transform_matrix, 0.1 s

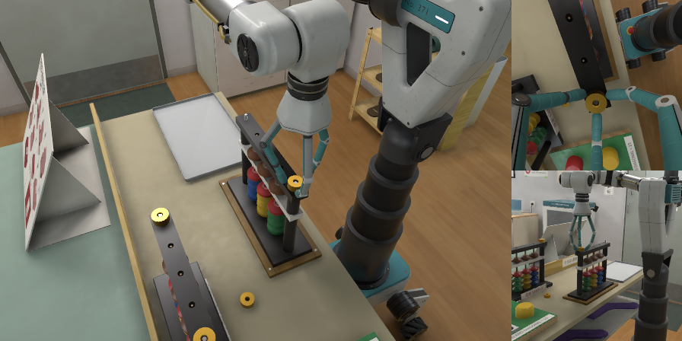R 334 61 243, 0 0 -100, -68 74 0, 32, tips 0 -24 198, 18 11 199, -19 11 199. Base. Camera 607 465 765, -30 -63 -71, -91 42 0
matrix: -0.735 -0.678 -0.004 0.334 -0.678 0.735 -0.004 0.061 0.006 0.000 -1.000 0.243; gripper: 0.032; thumb: 0.000 -0.024 0.198; index: 0.018 0.011 0.199; middle: -0.019 0.011 0.199
base: 0.000 0.000 0.000

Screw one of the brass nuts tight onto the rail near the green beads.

matrix: -0.180 -0.984 -0.002 0.335 -0.984 0.180 -0.005 0.060 0.005 0.001 -1.000 0.244; gripper: 0.038; thumb: 0.000 -0.026 0.198; index: 0.022 0.013 0.199; middle: -0.022 0.013 0.199
